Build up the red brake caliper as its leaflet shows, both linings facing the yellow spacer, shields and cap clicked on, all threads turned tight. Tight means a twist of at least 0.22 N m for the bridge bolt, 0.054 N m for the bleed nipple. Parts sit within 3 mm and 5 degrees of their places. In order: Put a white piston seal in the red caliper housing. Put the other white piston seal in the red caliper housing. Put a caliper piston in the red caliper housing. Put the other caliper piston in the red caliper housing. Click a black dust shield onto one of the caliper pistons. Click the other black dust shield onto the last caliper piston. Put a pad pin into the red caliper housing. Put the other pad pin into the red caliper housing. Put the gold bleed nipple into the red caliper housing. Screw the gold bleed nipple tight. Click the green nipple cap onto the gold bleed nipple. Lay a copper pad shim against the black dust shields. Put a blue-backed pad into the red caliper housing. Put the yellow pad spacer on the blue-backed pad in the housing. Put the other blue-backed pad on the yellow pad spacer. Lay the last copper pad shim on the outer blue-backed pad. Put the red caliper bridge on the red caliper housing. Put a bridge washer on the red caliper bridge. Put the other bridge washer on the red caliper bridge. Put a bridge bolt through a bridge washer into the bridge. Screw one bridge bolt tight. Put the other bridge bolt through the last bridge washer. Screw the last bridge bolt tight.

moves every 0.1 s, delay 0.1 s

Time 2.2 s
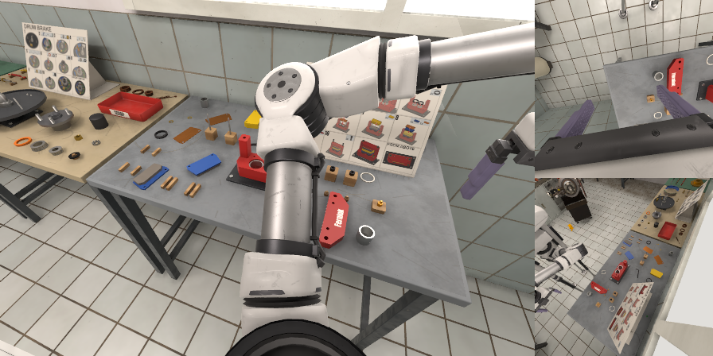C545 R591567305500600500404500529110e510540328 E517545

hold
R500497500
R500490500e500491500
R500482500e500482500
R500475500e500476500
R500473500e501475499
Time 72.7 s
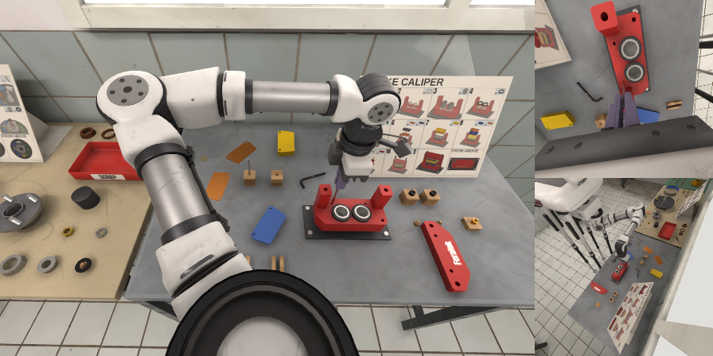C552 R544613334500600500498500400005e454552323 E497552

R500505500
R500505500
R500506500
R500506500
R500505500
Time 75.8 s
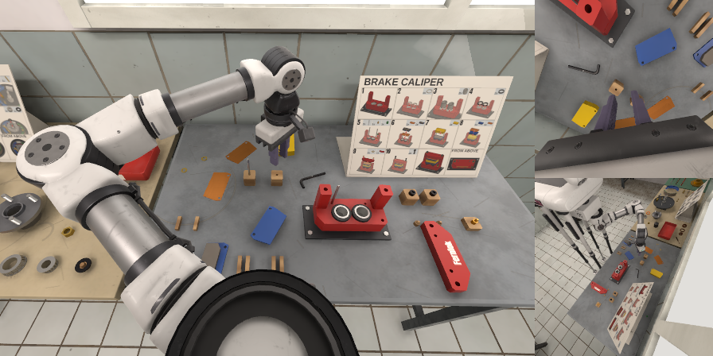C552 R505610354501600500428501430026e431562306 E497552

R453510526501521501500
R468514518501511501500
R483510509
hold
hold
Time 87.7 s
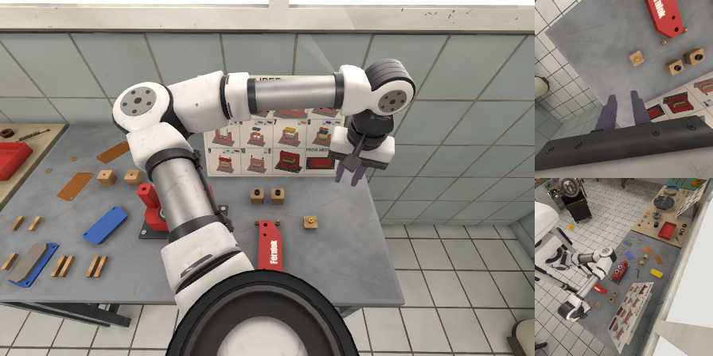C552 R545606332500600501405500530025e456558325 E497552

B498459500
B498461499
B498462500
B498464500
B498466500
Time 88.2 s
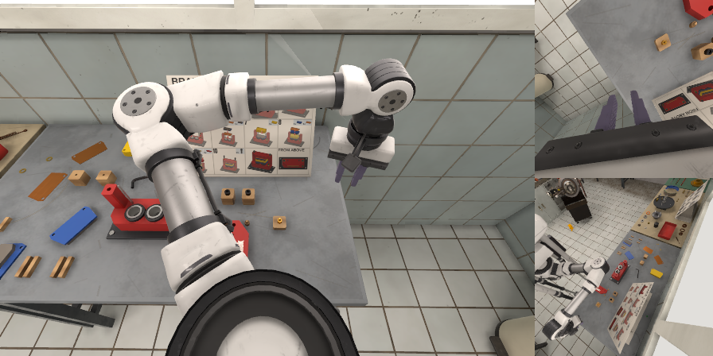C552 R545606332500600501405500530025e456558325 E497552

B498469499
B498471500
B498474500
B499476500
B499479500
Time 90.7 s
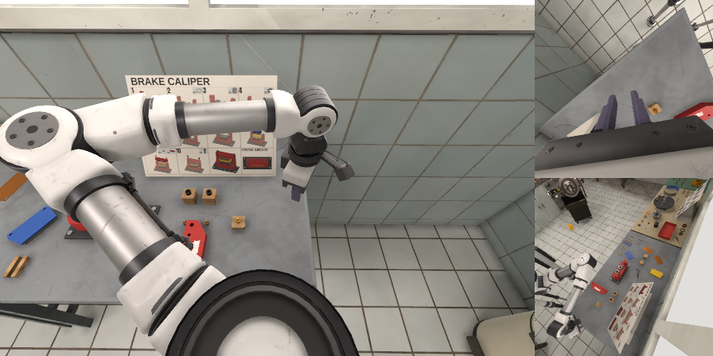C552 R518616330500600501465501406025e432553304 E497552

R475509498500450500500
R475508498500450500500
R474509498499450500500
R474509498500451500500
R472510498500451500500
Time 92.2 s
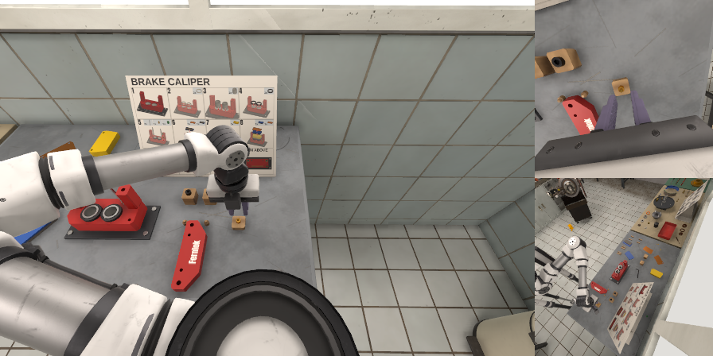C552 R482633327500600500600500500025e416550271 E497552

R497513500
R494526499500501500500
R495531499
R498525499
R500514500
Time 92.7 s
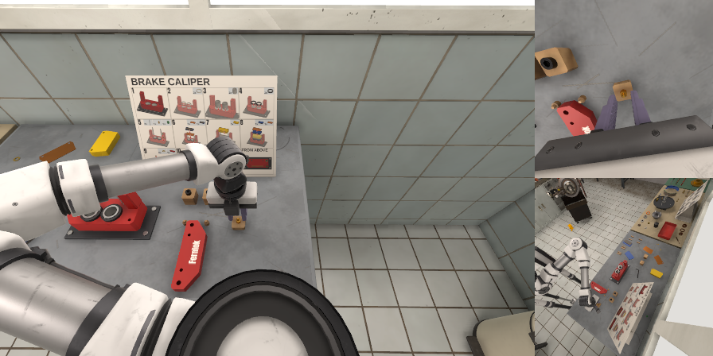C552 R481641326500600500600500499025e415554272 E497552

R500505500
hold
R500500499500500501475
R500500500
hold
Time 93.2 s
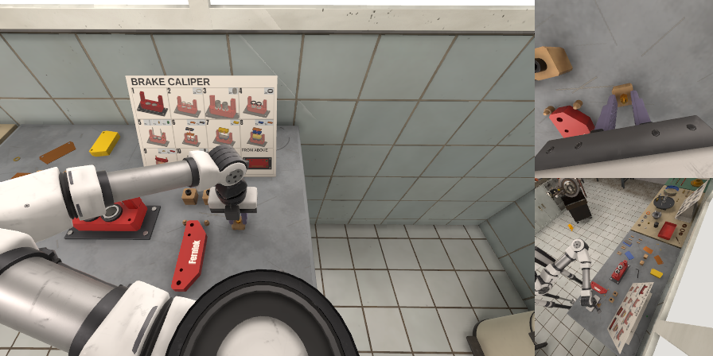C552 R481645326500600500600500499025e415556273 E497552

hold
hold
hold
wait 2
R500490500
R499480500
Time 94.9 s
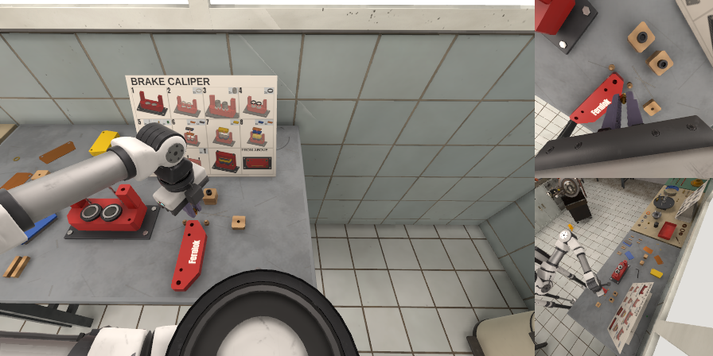C552 R453629325501600500544500590011e413549248 E497552

R465496498500449501500
R464496498500449500500
R463496498500449500500e501502486
R461496498500450500500e498511484
R456496497500450500500e499509486
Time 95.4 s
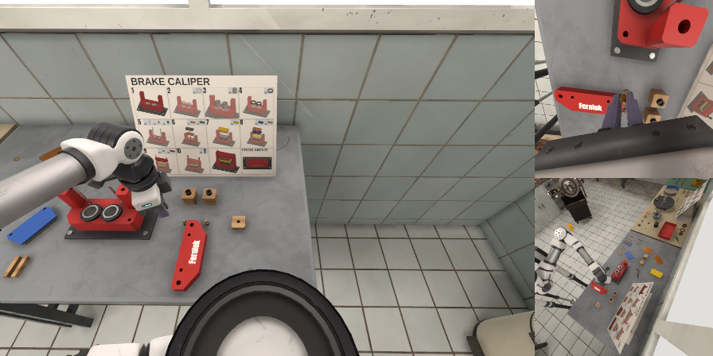C552 R434627324500600501457500590011e414546239 E497552

R452498497500452500500
R456503497499465500500
R466508498499481501500
R481507499500493501500
hold
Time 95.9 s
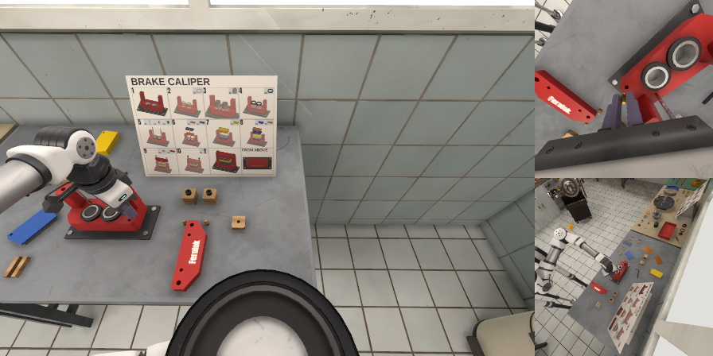C552 R414629322500600500413500549011e414549235 E497552

R499500500
R500500500500500500500
hold
R499501499
R498502497
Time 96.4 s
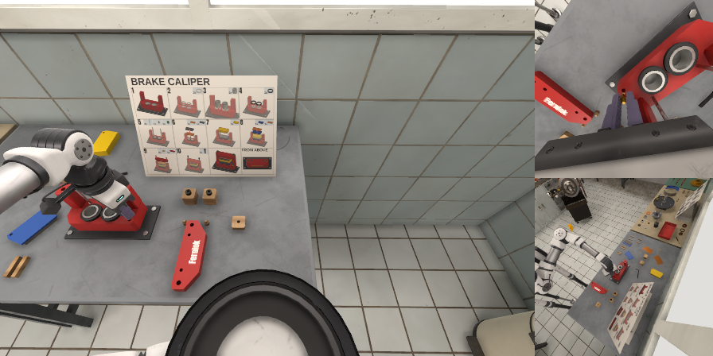C552 R413629322500600500413500549011e414549235 E497552

R498504497
R498504498499499500500
R499505499
R500505499
R500505500
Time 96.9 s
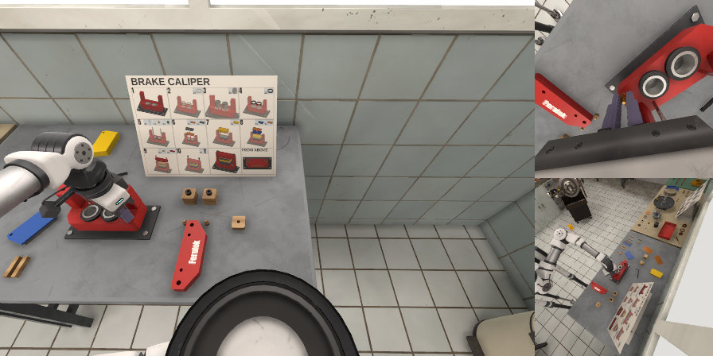C552 R412631321500600499412500548011e414550235 E497552

R500505500
hold
hold
R500502500500524500500
R500501500500548500500
R500501500500560500500
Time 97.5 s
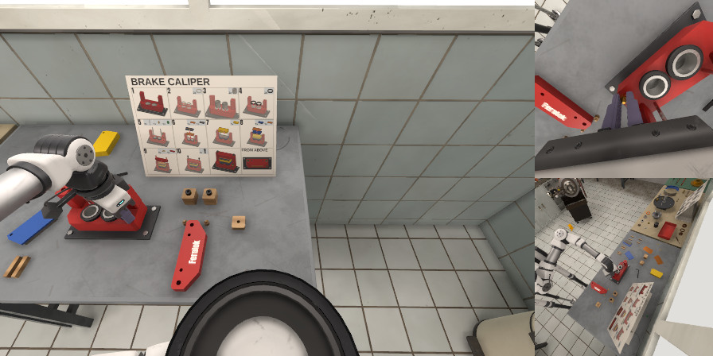C552 R412632322500600500418500557011e413551235 E497552

R500501500500561500500
R500501500500561500500e497515497
R500501500500561499500
R500501500500561499500
R500501500500561500500
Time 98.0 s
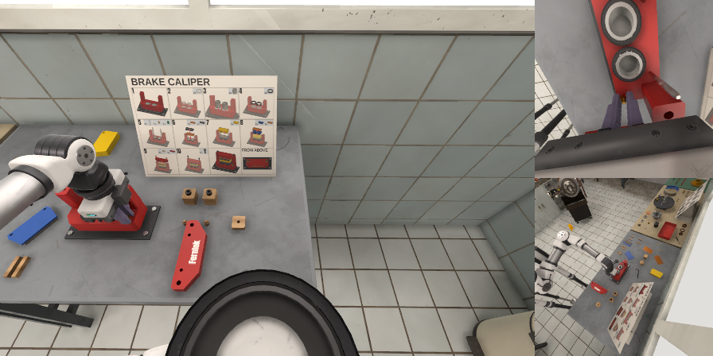C552 R413632322500600500509500600011e412557233 E497552

R500501500500561500500
R500501500500561500500
R500501500500561499500
R500501500500561499500
R500501500500561500500
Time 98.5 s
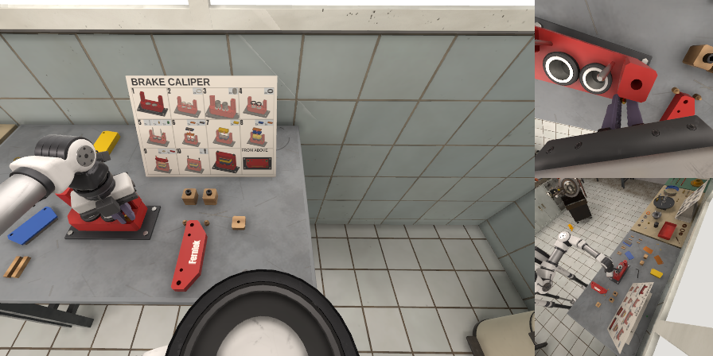C552 R412632322500600500592500540011e412560233 E497552

R500501500500560500500
R500501500500560499500e499510499
R500501500500561499500
R500501500500561499500
R500501500500561500500
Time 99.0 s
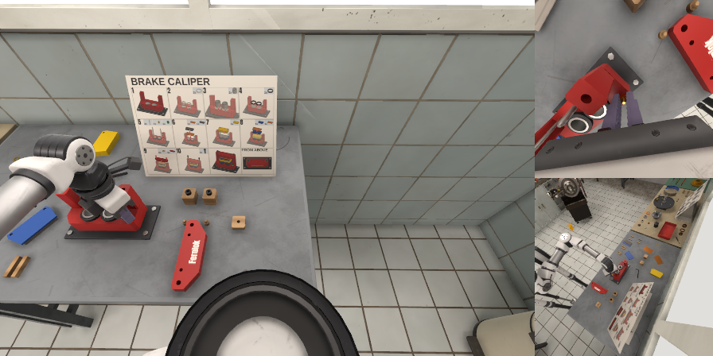C552 R412632321500600499579500439011e411563232 E497552

R500501500500560500500
R500501500500560499500
R500501500500561499500
R500501500500561500500
R500501500500561500500
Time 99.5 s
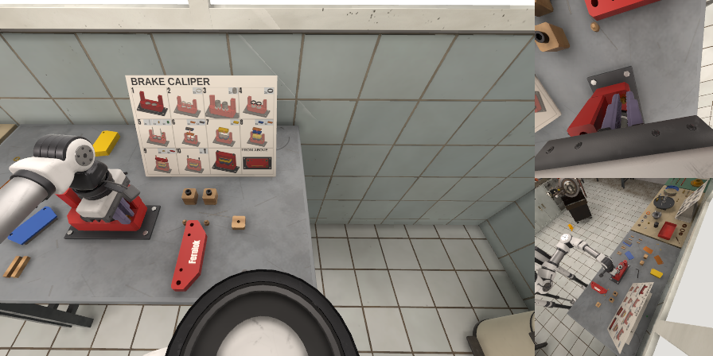C552 R412632322500600500496500400011e411565232 E497552

R500501501500560500500
R500501501500560500500e499509501
R500501501500557500500
R500501501500537500500
R500501500500515500500
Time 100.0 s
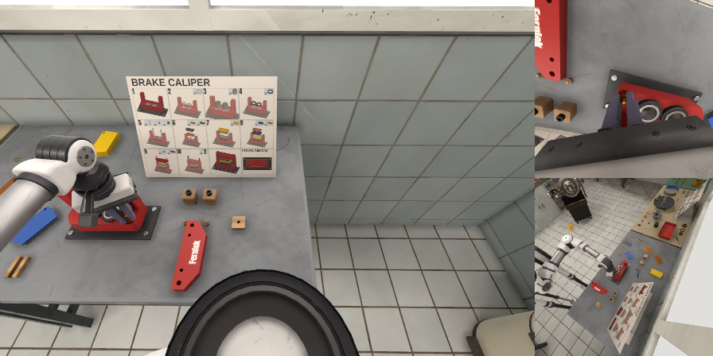C552 R412633322500600499407500463011e411569232 E497552

hold
hold
R500501501500500499510
hold
hold
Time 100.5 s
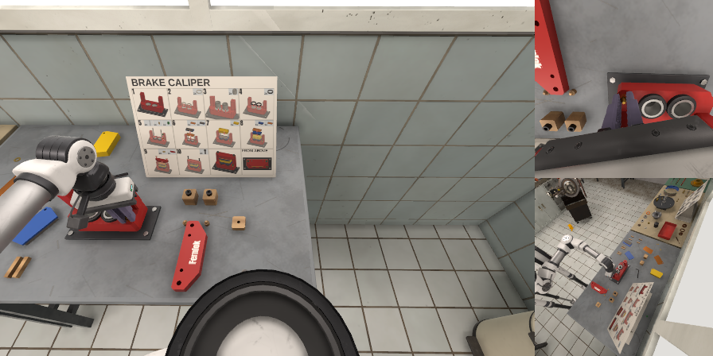C552 R412633322500600499403500476011e411569232 E497552

hold
hold
hold
R500500500500496500500
R500500499500477501500
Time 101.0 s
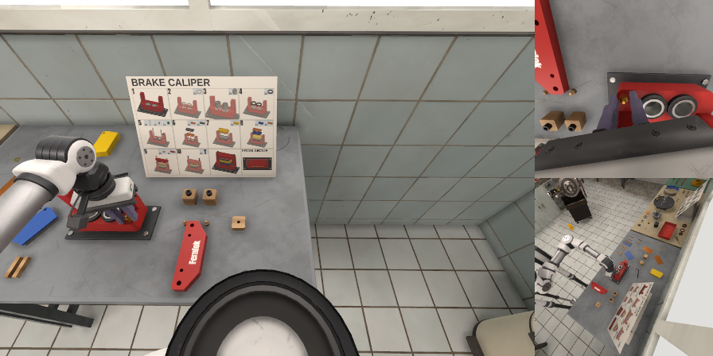C552 R412633322501600499403500476021e411569232 E497552

R500500500500455501500
R500500500500443500500
R500499500500441500500
R500499500500440500500
R500500500500440500500
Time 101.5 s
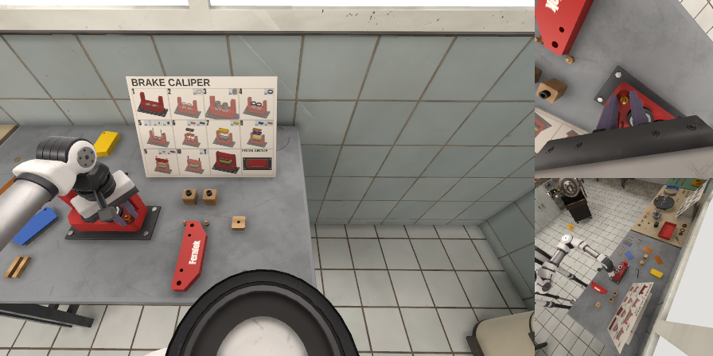C552 R412633322500600500443500418021e411568232 E497552

R500500500500440500500
R500500500500441500500
R500500500500441500500
R500500499500441500500
R500500500500440500500
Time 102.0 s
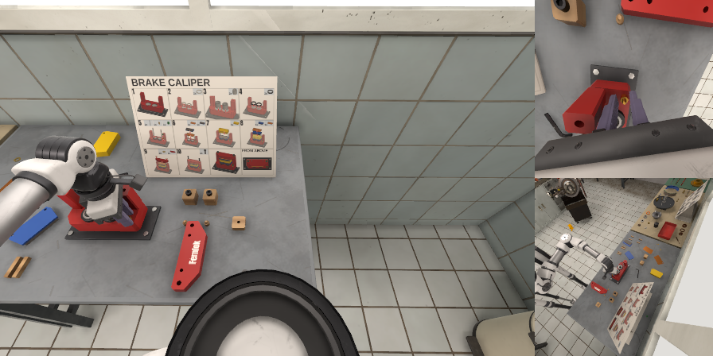C552 R412633322500600500543500410021e411565232 E497552

R500500500500440500500
R500500500500440500500
R500500500500440500500
R500500500500441500500e501496501
R500500500500441500500
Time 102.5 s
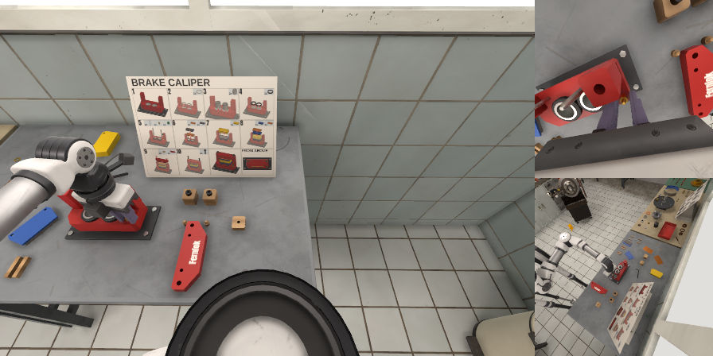C552 R413633322500600500598500482021e411562232 E497552

R500500500500440500500
R500500500499440500500
R500500500499441500500e500496502
R500500500500444500479
R500500500500463500500
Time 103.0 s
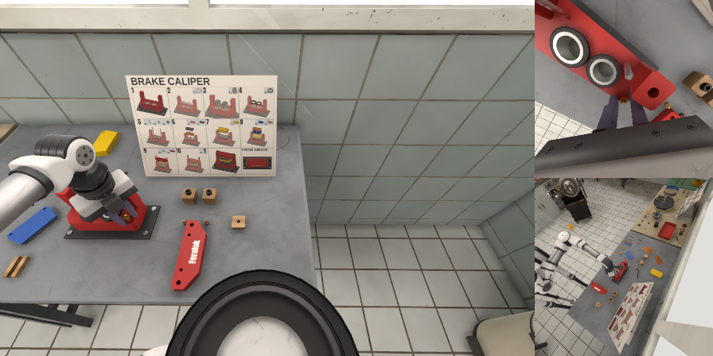C552 R412632322500600499557500582021e412559233 E497552

hold
R500500500500498500500
hold
hold
hold
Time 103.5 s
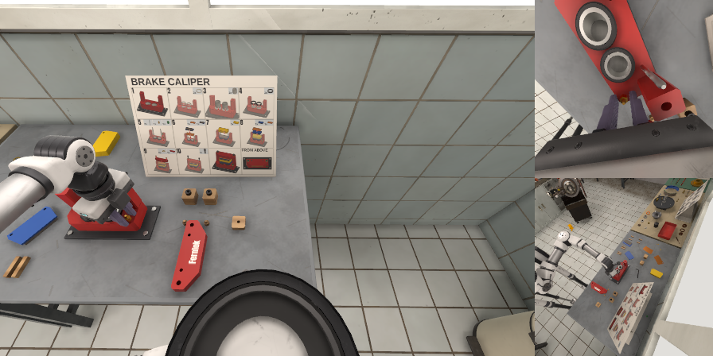C552 R412632322500600500527500596021e412558233 E497552

hold
R500500500500504500500
R500500500500523500500
R500500500500544500500
R500500500500557500500
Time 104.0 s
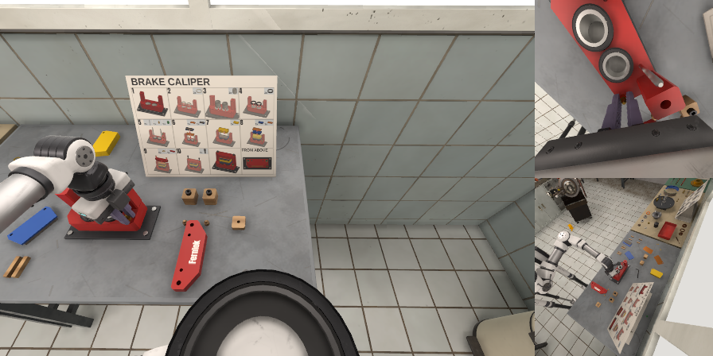C552 R412632321500600500539500592011e412558233 E497552

R500500500500560500500
R500500500500560500500
R500500500501559500500
R500500500501559500500
R500500500500560500500
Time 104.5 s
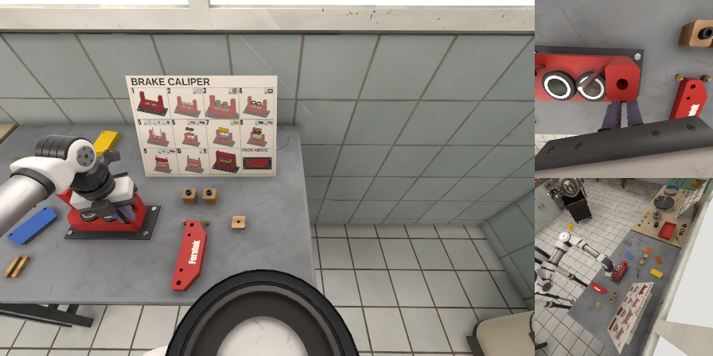C552 R412632321500600500599500515011e412561233 E497552

R500500500500560500500e499509500
R500500500500560500500
R500500500500559500500
R500500500500559500500
R500500500500560500500
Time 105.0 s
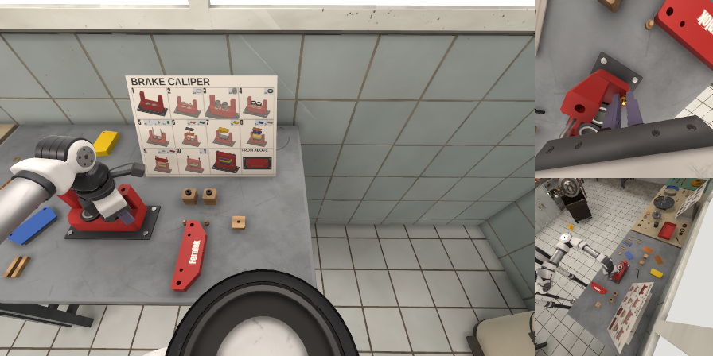C552 R412632321500600500562500422011e411565232 E497552

R500500500500560500500
R500500500500560500500
R500500500500560500500
R500500501500560500500e499508501
R500500501500559500500
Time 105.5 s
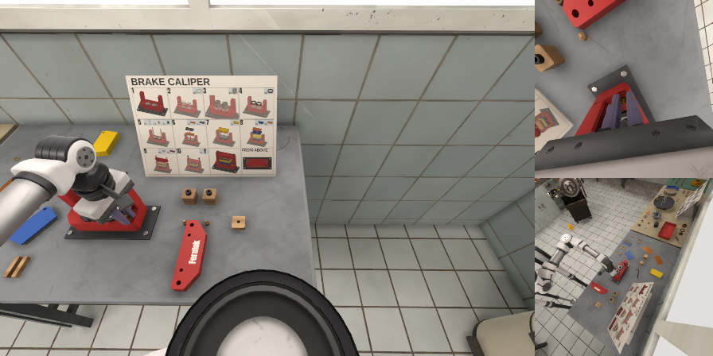C552 R412632321500600500463500407011e411566232 E497552

R500500501500559499500
R500500501500556499500
R500500501500537500500
hold
hold
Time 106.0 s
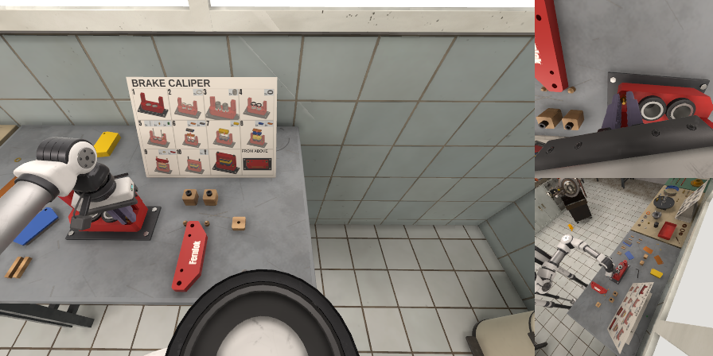C552 R412633321500600499404500474011e411569232 E497552

hold
R500500501500500500510
hold
hold
hold
R500500499500487500500
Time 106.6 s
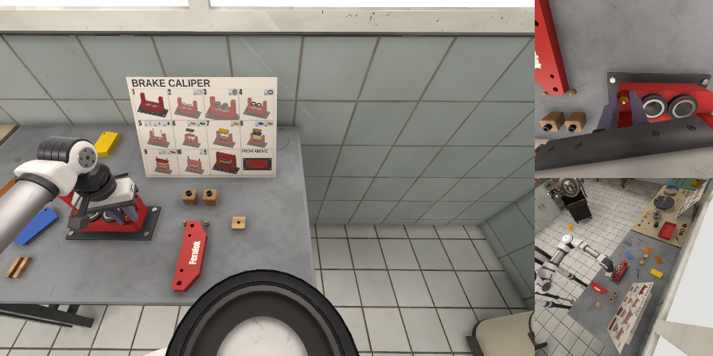C552 R412633322500600499403500476021e411569232 E497552

R500500499500465500500
R500500499500448500500
R500500500500441500500
R500500500500440500500
R500500500500440500500
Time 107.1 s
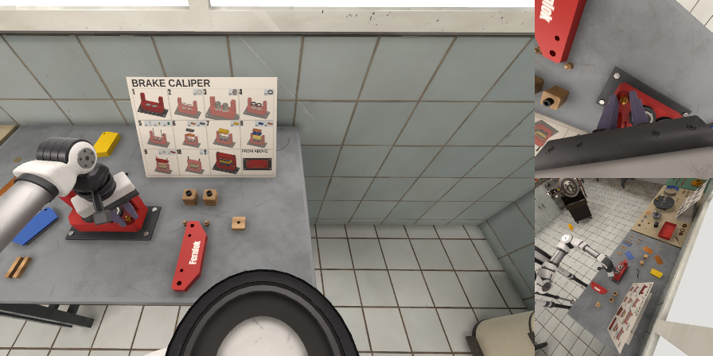C552 R412633321500600499427500431021e411568232 E497552

R500500500500441500500e500500501
R500500500500441500500
R500500500500440500500
R500500500499440500500
R500500500499440500500
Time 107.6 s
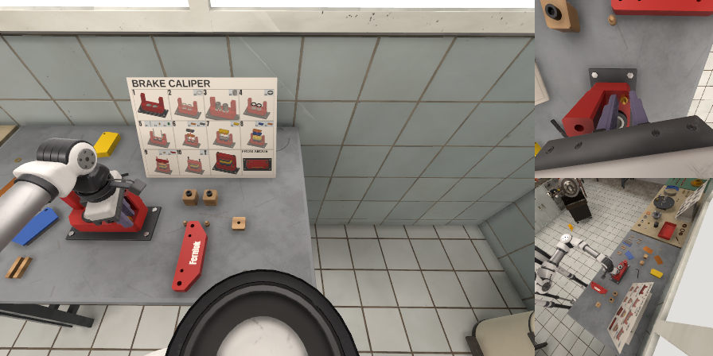C552 R412634322500600500533500406021e411567232 E497552

R500500500500441500500
R500500500500441501500
R500500500500440501500
R500500500500440500500e500499501
R500500499500440500500
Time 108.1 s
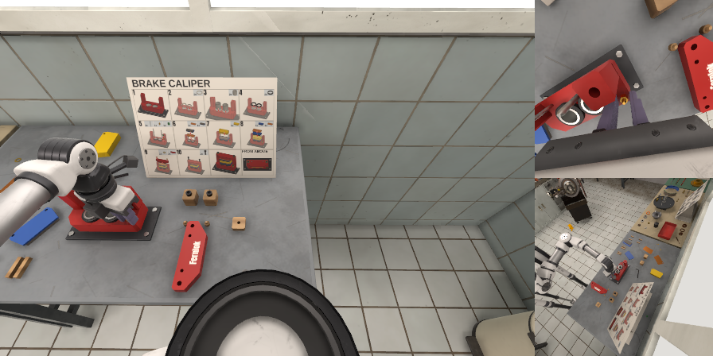C552 R412634322500600500596500471021e411564233 E497552

R500500500500440500500
R500500500500441500500
R500500500500441500500
R500500500500440500500
R500500500500453500479
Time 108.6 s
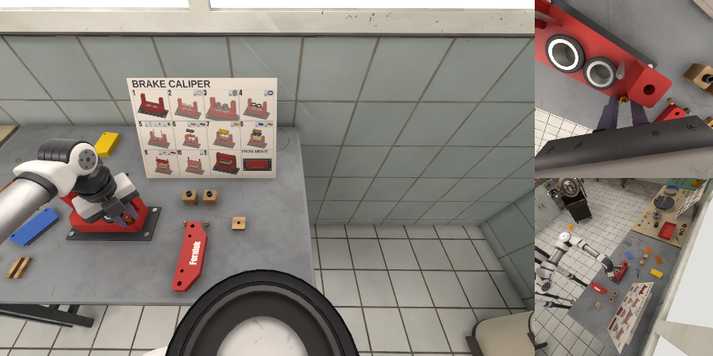C552 R412634321500600500565500576021e411563232 E497552

R500500500500475500500
hold
hold
hold
hold
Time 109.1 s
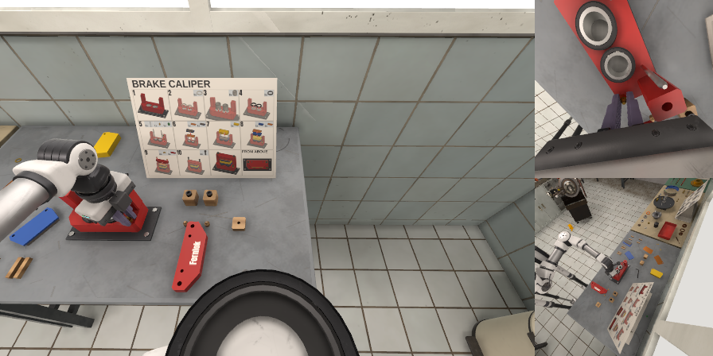C552 R412634321500600500527500596011e412561233 E497552

R500500500500513500500
R500500500500535500500
R500500500500552500500
R500500500500558500500e499509500
R500500500500559500500
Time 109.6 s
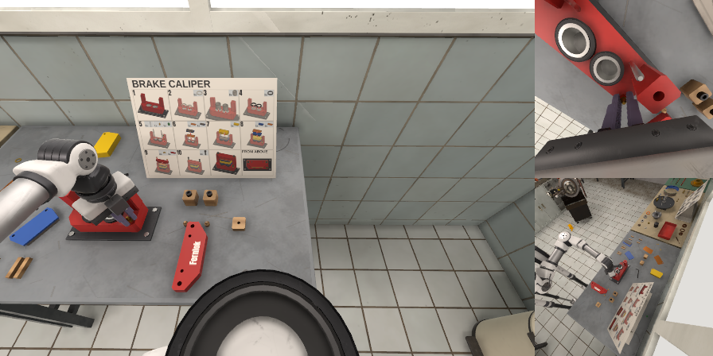C552 R413634321500600500564500577011e411562233 E497552

R500500500500560500500
R500500500500560500500
R500500500500560500500
R500500500500560500500
R500500500500560499500
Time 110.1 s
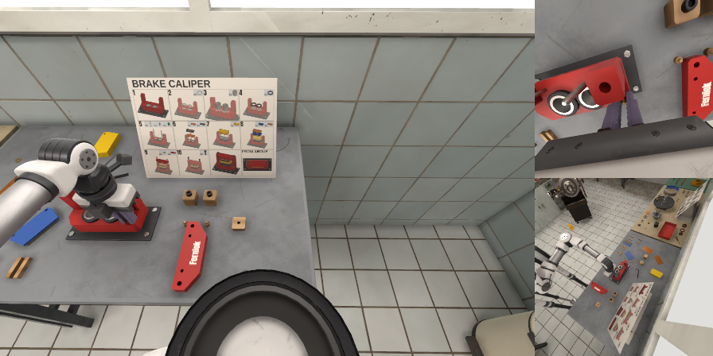C552 R412634321500600499599500484011e411565232 E497552

R500500500500559499500
R500500500500559500500e500506498
R500500500501560500500
R500500500500560499500
R500500500500560500500
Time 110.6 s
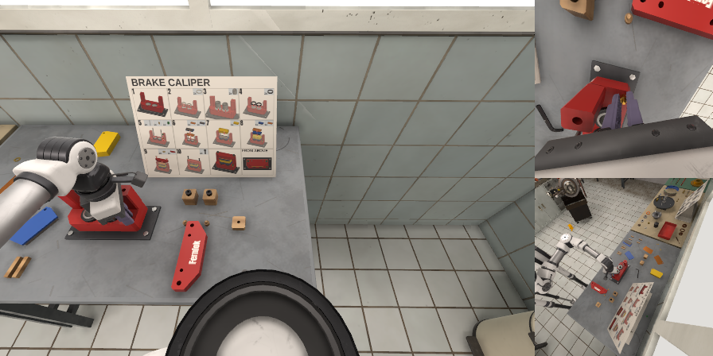C552 R412633321500600500535500406011e411566232 E497552

R500500500500559500500
R500500500500559500500
R500500500500560500500
R500500500500560500500
R500500500500560500500
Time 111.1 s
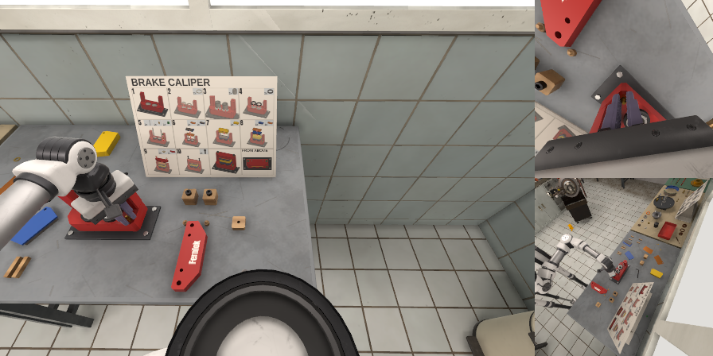C552 R412633321500600500437500423011e411567232 E497552

R500500500500547500500
R500500500500525500500
hold
hold
hold
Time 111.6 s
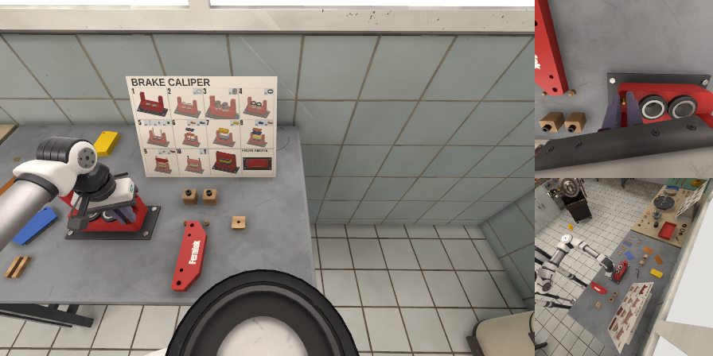C552 R412633321500600500403500476011e411568232 E497552

R500500500500500500510
hold
hold
hold
R500500500500487500500e500502499
R500500500500463500500
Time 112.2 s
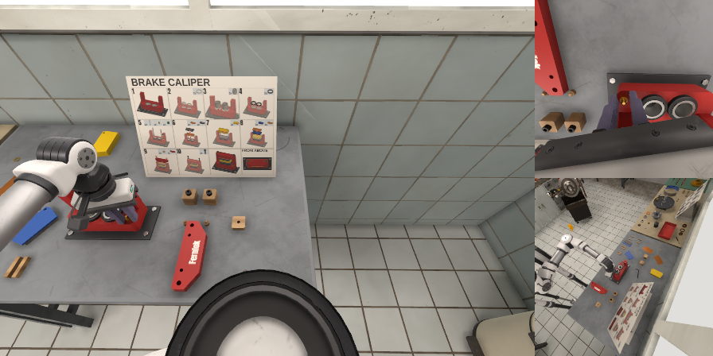C552 R412633321500600500403500476021e411568232 E497552

R500500500500445500500
R500499500500439500500
R500500500500438500500e500498499
R500500500500438500500
R500500500500438500500
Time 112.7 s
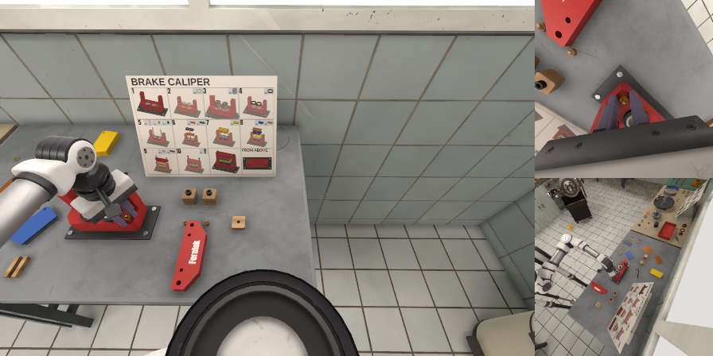C552 R412633321500600500455500411021e411567232 E497552

R500500500500438500500
R500500500500438500500
R500500500500438500500e500499499
R500500500500438500500
R500500500500438500500
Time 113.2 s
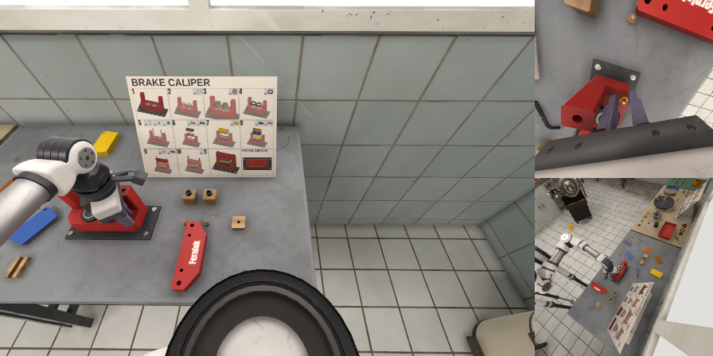C552 R412633321500600500558500419021e411565232 E497552

R500500500500438500500
R500500500500438500500
R500500500500437500500
R500500500500437500500e500498500
R500500500500438500500
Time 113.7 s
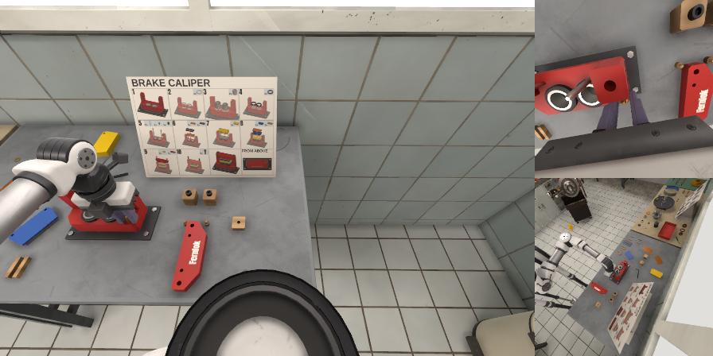C552 R412633321500600500599500515021e411563232 E497552

R500500500500438500500
R500500500500438500500
R500500500499438500500
R500500500499438500500
R500500500500438500500
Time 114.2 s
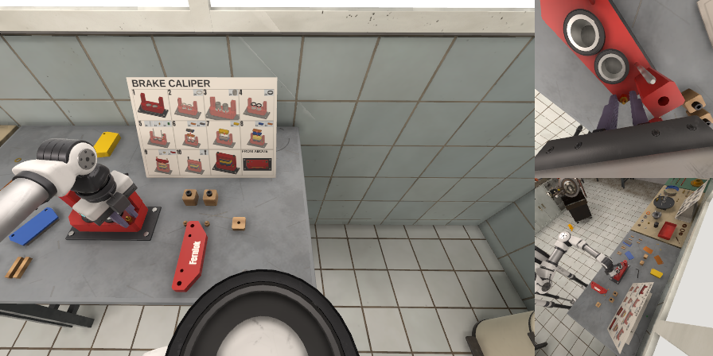C552 R412634321500600500533500595021e412561233 E497552

R500500500500438501500
R500500499500438500500e501495501
R500500500500451500479
R500500500500474500500
hold
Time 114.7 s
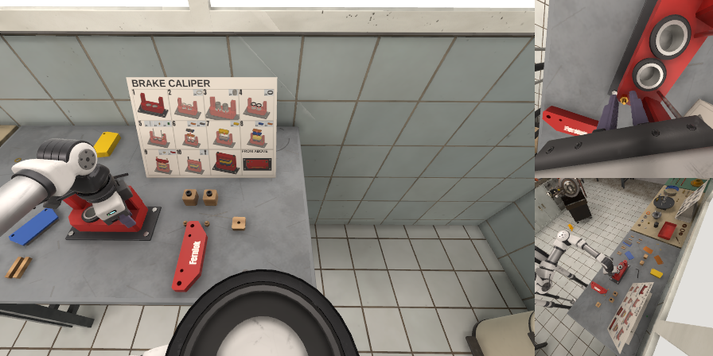C552 R413634321500600500440500580021e412558233 E497552

hold
R500500500500500500500
hold
R500500500500513500500
R500500500500536500500
